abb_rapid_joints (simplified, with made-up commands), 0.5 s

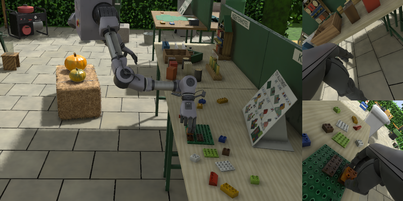R joints 1 43 80 7 -91 102, 359 -667 48, 0 0 -100, -29 -96 -1, 25, tips 15 27 124, 22 67 125, 5 67 125, -12 42 56, -28 39 51. L joints -39 59 111 24 -30 37, 344 484 25, 0 0 -100, -100 0 0, 96, tips 15 12 123, 26 -105 124, 5 -106 125, -16 -106 122, -40 -102 103. Torso joints 490. Base. Camera -286 -1948 819, 30 87 -40, 95 -31 4
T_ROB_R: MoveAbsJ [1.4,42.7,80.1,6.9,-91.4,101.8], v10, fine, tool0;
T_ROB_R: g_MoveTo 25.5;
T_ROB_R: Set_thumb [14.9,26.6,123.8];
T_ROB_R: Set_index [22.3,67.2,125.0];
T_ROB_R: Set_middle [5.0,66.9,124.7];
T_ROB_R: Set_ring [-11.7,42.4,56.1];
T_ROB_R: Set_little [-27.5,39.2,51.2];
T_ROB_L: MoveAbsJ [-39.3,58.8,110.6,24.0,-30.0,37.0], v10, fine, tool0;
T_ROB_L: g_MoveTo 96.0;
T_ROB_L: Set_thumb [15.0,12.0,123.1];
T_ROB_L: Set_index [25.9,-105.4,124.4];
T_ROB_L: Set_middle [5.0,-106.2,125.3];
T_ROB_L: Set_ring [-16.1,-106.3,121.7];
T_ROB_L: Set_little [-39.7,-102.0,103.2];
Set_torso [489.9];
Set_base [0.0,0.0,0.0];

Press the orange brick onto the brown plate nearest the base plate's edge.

T_ROB_R: MoveAbsJ [2.4,41.1,78.0,4.6,-90.3,101.9], v20, fine, tool0;
T_ROB_R: g_MoveTo 10.5;
T_ROB_R: Set_thumb [18.9,59.4,110.9];
T_ROB_R: Set_index [21.3,50.2,119.8];
T_ROB_R: Set_middle [5.0,51.4,118.3];
T_ROB_R: Set_ring [-11.6,42.4,56.0];
T_ROB_R: Set_little [-27.3,39.3,51.1];
